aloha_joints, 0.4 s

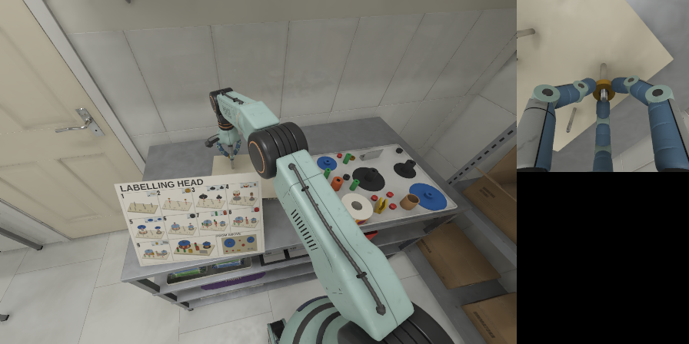R joints -15 63 39 -1 73 13, 671 179 957, 0 0 -100, 100 4 0, 22, tips 0 -18 146, 17 10 146, -17 10 146. Torso joints 316. Base. Head -12 50. Camera 44 194 1564, 63 -14 -76, -21 -98 0
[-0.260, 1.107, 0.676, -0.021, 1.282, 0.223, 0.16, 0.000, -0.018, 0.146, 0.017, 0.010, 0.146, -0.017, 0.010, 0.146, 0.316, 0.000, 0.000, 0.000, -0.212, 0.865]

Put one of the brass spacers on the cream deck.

[-0.259, 1.152, 0.695, -0.021, 1.219, 0.224, 0.05, 0.000, -0.010, 0.143, 0.007, 0.005, 0.141, -0.006, 0.005, 0.141, 0.316, 0.000, 0.000, 0.000, -0.212, 0.865]
